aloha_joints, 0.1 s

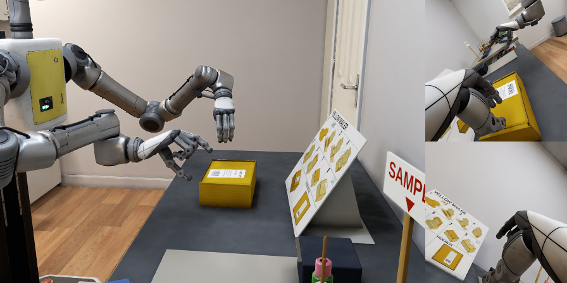R joints 39 64 -55 135 155 76 -91, 631 -234 945, 82 -4 -57, 57 -2 82, 50, tips 11 5 134, 16 96 136, 7 47 80, -11 44 71. L joints 40 30 -12 101 78 -87 -33, 656 138 914, 5 -23 -97, -21 95 -23, 27, tips 15 -29 134, 25 -72 135, 7 -72 136, -11 -72 131. Torso joints 672. Base. Camera 796 -1255 1275, -12 96 -26, 99 12 -1
[0.694, 0.525, -0.212, 1.758, 1.365, -1.519, -0.578, 0.26, 0.015, -0.029, 0.134, 0.025, -0.072, 0.135, 0.007, -0.072, 0.136, -0.011, -0.072, 0.131, 0.681, 1.120, -0.955, 2.356, 2.704, 1.331, -1.585, 0.48, 0.011, 0.005, 0.134, 0.016, 0.096, 0.136, 0.007, 0.047, 0.080, -0.011, 0.044, 0.071, 0.672, 0.000, 0.000, 0.000]

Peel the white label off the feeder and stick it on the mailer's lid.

[0.652, 0.567, -0.077, 1.696, 1.491, -1.534, -0.702, 0.26, 0.015, -0.029, 0.134, 0.025, -0.071, 0.135, 0.007, -0.072, 0.135, -0.011, -0.072, 0.131, 0.681, 1.120, -0.955, 2.356, 2.705, 1.332, -1.586, 0.48, 0.011, 0.005, 0.134, 0.016, 0.096, 0.136, 0.007, 0.047, 0.080, -0.011, 0.043, 0.071, 0.671, 0.000, 0.000, 0.000]
